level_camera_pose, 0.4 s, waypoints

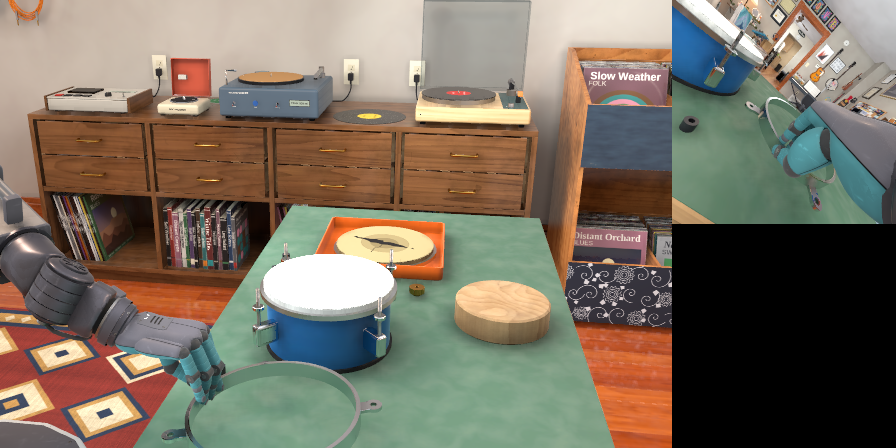R -173 540 820, 39 92 -7, 91 -40 -7, 0, tips 21 45 119, 20 60 122, 4 52 121, -12 48 118, -27 55 107. Base. Camera 592, 0 35 94, 100 0 0
R457635455539592493591460493000t500500500i500500500m500500500r500500500l500500500 B500500500

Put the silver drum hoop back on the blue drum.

R457632455540591492591459493000t500544462i499463480m502483489r501496498
